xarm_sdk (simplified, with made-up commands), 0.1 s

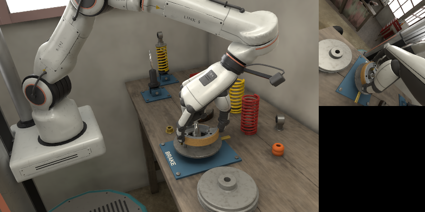R 433 -340 98, 2 22 -98, -99 11 0, 67, tips 22 7 177, 22 125 178, 9 64 89, -14 60 80, -31 60 72. Base. Camera 138 -856 497, 29 84 -46, 92 -38 -11
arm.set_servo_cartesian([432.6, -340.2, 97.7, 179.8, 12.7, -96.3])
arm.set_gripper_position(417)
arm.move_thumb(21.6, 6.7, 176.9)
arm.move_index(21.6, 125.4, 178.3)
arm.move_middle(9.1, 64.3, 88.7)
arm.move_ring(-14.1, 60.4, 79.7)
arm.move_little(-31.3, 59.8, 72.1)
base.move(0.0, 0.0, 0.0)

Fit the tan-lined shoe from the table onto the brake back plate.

arm.set_servo_cartesian([432.6, -339.5, 96.9, 179.9, 12.4, -96.2])
arm.set_gripper_position(322)
arm.move_thumb(22.6, 32.1, 176.2)
arm.move_index(23.0, 99.4, 177.3)
arm.move_middle(9.1, 64.3, 88.6)
arm.move_ring(-14.8, 60.1, 79.5)
arm.move_little(-30.7, 59.8, 72.0)
